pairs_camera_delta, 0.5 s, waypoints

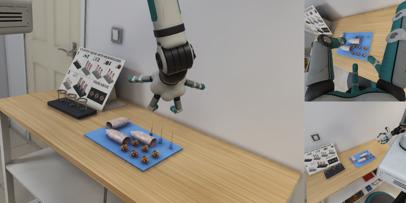R 41 -18 829, -4 33 94, -9 94 -33, 77, tips 0 -49 146, 113 -37 129, 27 37 146, -27 37 146, -113 -37 129. Base. Camera 1372, 11 -94 -34

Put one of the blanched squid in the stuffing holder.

position x=-12 y=+19 z=+130 rotation rx=-21.8 ry=-10.1 rz=+22.4 grip=+1 thumb thumb_x=+0 thumb_y=+2 thumb_z=+1 index index_x=+0 index_y=+0 index_z=+0 middle middle_x=+1 middle_y=+1 middle_z=-1 ring ring_x=-1 ring_y=+1 ring_z=-1 little little_x=+0 little_y=+0 little_z=+0 | base forward=+0 left=+0 turn_left=+0.0
